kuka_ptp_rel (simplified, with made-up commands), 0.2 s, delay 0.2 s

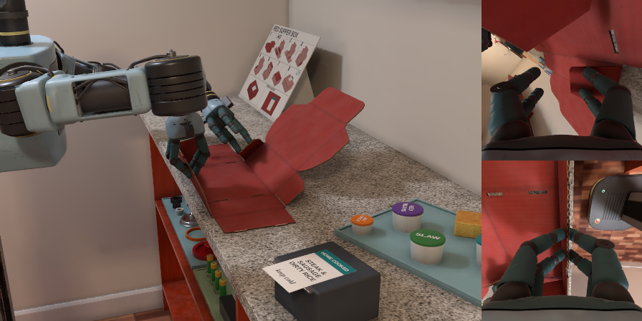R joints 99 30 -99 118 88 -83 -91, 393 -50 939, 12 0 -99, -99 2 -12, 0, tips 19 -1 129, 19 12 130, -19 13 128, -19 0 129. L joints 51 54 -59 102 110 -42 -97, 530 75 956, 27 -84 -47, 61 53 -59, 60, tips 19 38 131, 19 -38 131, -19 -38 131, -19 37 131. Torso joints 673. Base. Camera 178 -1279 1389, 24 91 -33, 96 -27 -3

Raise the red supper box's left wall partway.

L: PTP_REL {A1 -1.24, A2 4.39, A3 2.34, A4 -0.81, A5 5.88, A6 -3.00, A7 -5.21}
L: GRIP(60.2)
